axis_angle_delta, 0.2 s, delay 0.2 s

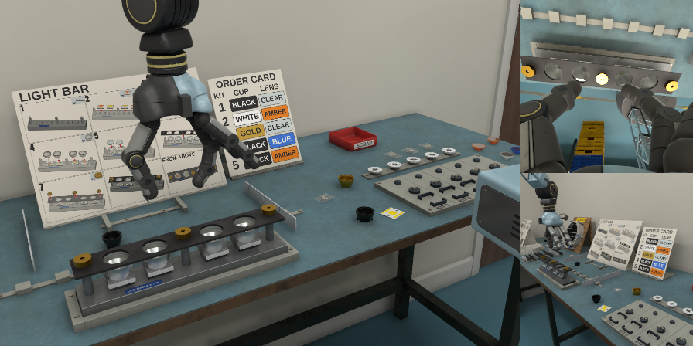R 478 555 980, -1 1 -100, 20 -98 -1, 60, tips 0 -50 176, 30 125 157, 0 33 178, -30 125 157. Base. Camera -289 663 1308, 88 -28 -39, -32 -95 -4

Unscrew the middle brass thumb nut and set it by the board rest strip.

position: -1.2 0.2 -2.5; rotation: 0.00 -0.01 -1.00 40.1; gripper: 3.9; thumb: 0.0 1.5 0.0; index: 0.0 0.0 0.0; middle: 0.0 -0.7 -0.1; ring: 0.0 0.0 0.0
base: 0.0 0.0 0.0
